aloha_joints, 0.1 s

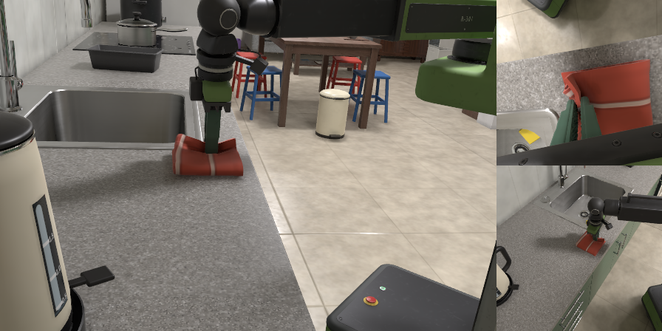R joints -71 279 -9 -94 22, 342 724 939, 13 -12 -98, -74 64 -18, 8. Torso joints 691. Camera -272 1434 1261, 55 -75 -36, -79 -61 6
[-1.241, 0.279, -0.164, -1.645, 0.377, 0.07, 0.691]

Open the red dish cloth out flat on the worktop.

[-1.242, 0.279, -0.163, -1.644, 0.379, 0.05, 0.693]
